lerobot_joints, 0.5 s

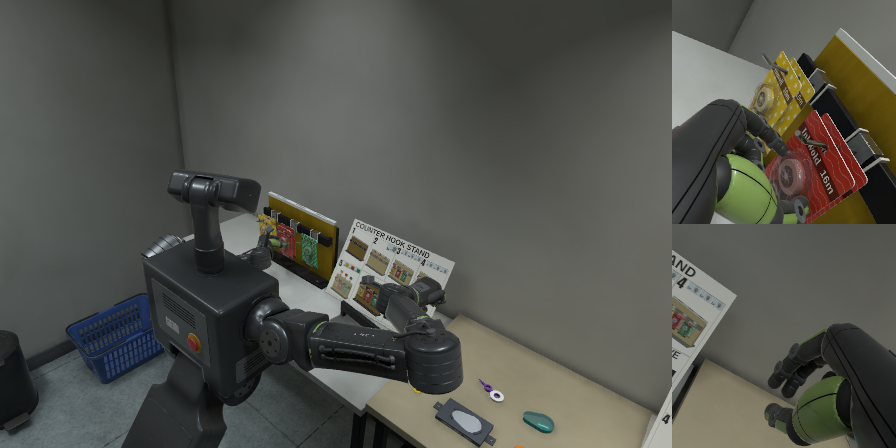R joints -16 109 9 137 -157 54 -84, 471 -324 1058, 49 -6 -87, 86 -11 50, 11, tips 15 34 124, 24 60 126, 6 60 125, -10 40 66, -21 39 60. L joints 24 41 -35 102 -25 -73 157, 597 362 919, 94 -5 -32, -4 -100 1, 27, tips 15 -18 124, 15 -76 125, 6 -45 63, -10 -43 56, -22 -42 51. Torso joints 409. Base. Camera -482 -736 1829, 69 54 -47, 64 -77 5
{"right_j1.pos": -15.7, "right_j2.pos": 109.1, "right_j3.pos": 9.4, "right_j4.pos": 137.3, "right_j5.pos": -156.6, "right_j6.pos": 53.5, "right_j7.pos": -83.9, "right_grip.pos": 12, "right_thumb_x.pos": 15.0, "right_thumb_y.pos": 33.6, "right_thumb_z.pos": 124.4, "right_index_x.pos": 23.9, "right_index_y.pos": 60.4, "right_index_z.pos": 125.6, "right_middle_x.pos": 6.1, "right_middle_y.pos": 59.7, "right_middle_z.pos": 125.0, "right_ring_x.pos": -10.2, "right_ring_y.pos": 40.1, "right_ring_z.pos": 65.7, "right_little_x.pos": -21.4, "right_little_y.pos": 39.1, "right_little_z.pos": 59.6, "left_j1.pos": 23.7, "left_j2.pos": 41.5, "left_j3.pos": -35.4, "left_j4.pos": 102.2, "left_j5.pos": -24.5, "left_j6.pos": -73.3, "left_j7.pos": 156.6, "left_grip.pos": 29, "left_thumb_x.pos": 14.7, "left_thumb_y.pos": -17.8, "left_thumb_z.pos": 124.1, "left_index_x.pos": 15.2, "left_index_y.pos": -75.7, "left_index_z.pos": 125.5, "left_middle_x.pos": 6.3, "left_middle_y.pos": -44.7, "left_middle_z.pos": 63.0, "left_ring_x.pos": -10.3, "left_ring_y.pos": -42.8, "left_ring_z.pos": 55.8, "left_little_x.pos": -22.0, "left_little_y.pos": -42.1, "left_little_z.pos": 50.9, "t1.pos": 408.6, "forward.pos": 0.0, "left.pos": 0.0, "turn_left.pos": 0.0}

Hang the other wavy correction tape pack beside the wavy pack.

{"right_j1.pos": -15.7, "right_j2.pos": 109.1, "right_j3.pos": 9.4, "right_j4.pos": 137.3, "right_j5.pos": -156.6, "right_j6.pos": 53.5, "right_j7.pos": -83.9, "right_grip.pos": 12, "right_thumb_x.pos": 15.0, "right_thumb_y.pos": 34.3, "right_thumb_z.pos": 124.4, "right_index_x.pos": 24.0, "right_index_y.pos": 60.8, "right_index_z.pos": 125.6, "right_middle_x.pos": 6.2, "right_middle_y.pos": 59.7, "right_middle_z.pos": 125.1, "right_ring_x.pos": -10.4, "right_ring_y.pos": 40.3, "right_ring_z.pos": 65.8, "right_little_x.pos": -21.0, "right_little_y.pos": 39.1, "right_little_z.pos": 59.0, "left_j1.pos": 23.5, "left_j2.pos": 41.2, "left_j3.pos": -35.4, "left_j4.pos": 102.0, "left_j5.pos": -25.2, "left_j6.pos": -73.1, "left_j7.pos": 157.1, "left_grip.pos": 41, "left_thumb_x.pos": 14.6, "left_thumb_y.pos": -9.2, "left_thumb_z.pos": 124.2, "left_index_x.pos": 14.8, "left_index_y.pos": -84.3, "left_index_z.pos": 125.5, "left_middle_x.pos": 6.3, "left_middle_y.pos": -43.2, "left_middle_z.pos": 69.0, "left_ring_x.pos": -10.3, "left_ring_y.pos": -41.3, "left_ring_z.pos": 59.8, "left_little_x.pos": -21.5, "left_little_y.pos": -40.6, "left_little_z.pos": 53.9, "t1.pos": 408.6, "forward.pos": -0.2, "left.pos": -0.1, "turn_left.pos": 0.0}
